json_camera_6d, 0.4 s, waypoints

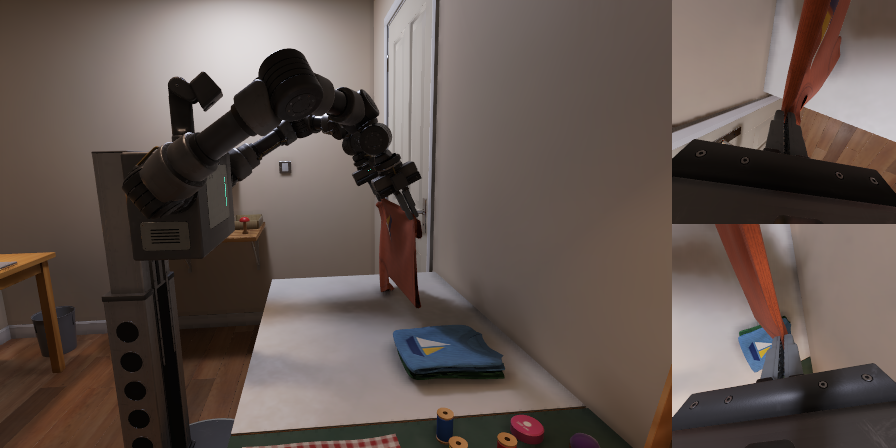R 192 -26 942, 46 87 19, 89 -46 -1, 4. L 160 -96 1329, 45 87 20, -89 46 2, 3. Base. Camera 468, -2 -98 -18
{"right": {"position": [0.192, -0.026, 0.942], "rotation": [-0.079, -0.173, 0.982, 0.886, -0.464, -0.010], "gripper": 0.004}, "left": {"position": [0.160, -0.096, 1.329], "rotation": [0.076, 0.182, -0.980, -0.889, 0.457, 0.016], "gripper": 0.003}, "base": [0.000, 0.000, 0.000]}

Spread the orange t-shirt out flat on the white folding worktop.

{"right": {"position": [0.183, -0.016, 0.942], "rotation": [-0.079, -0.173, 0.982, 0.890, -0.457, -0.009], "gripper": 0.005}, "left": {"position": [0.150, -0.087, 1.330], "rotation": [0.076, 0.182, -0.980, -0.889, 0.458, 0.016], "gripper": 0.000}, "base": [0.000, 0.000, 0.000]}
